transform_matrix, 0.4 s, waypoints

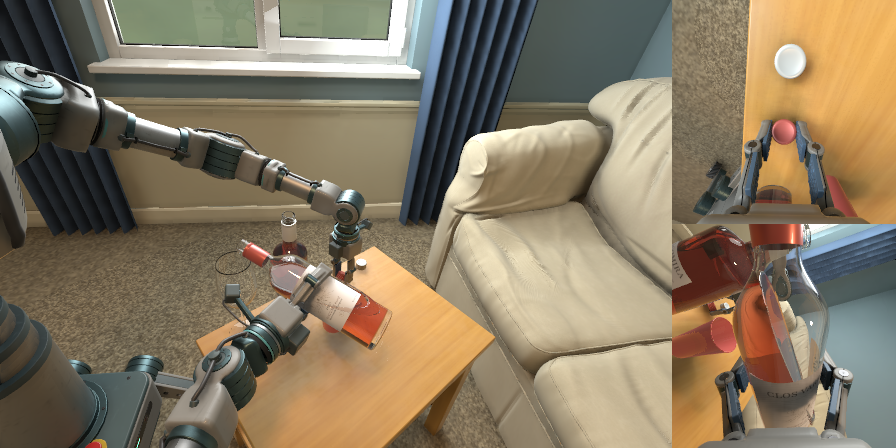R 548 58 721, 62 79 -3, 21 -13 97, 72. L 630 292 512, -1 0 -100, 67 -74 0, 29. Camera 517 -371 1174, 10 80 -59, 99 -10 4
right matrix: -0.757 0.215 0.617 0.548 0.605 -0.126 0.786 0.058 0.247 0.968 -0.035 0.721; gripper: 0.072
left matrix: 0.741 0.671 -0.010 0.630 0.671 -0.741 -0.005 0.292 -0.011 -0.003 -1.000 0.512; gripper: 0.029

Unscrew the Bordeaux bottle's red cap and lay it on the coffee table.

right matrix: -0.757 0.213 0.617 0.548 0.605 -0.127 0.786 0.058 0.246 0.969 -0.032 0.722; gripper: 0.062
left matrix: 0.741 0.671 -0.005 0.630 0.671 -0.741 -0.005 0.292 -0.007 0.000 -1.000 0.512; gripper: 0.000
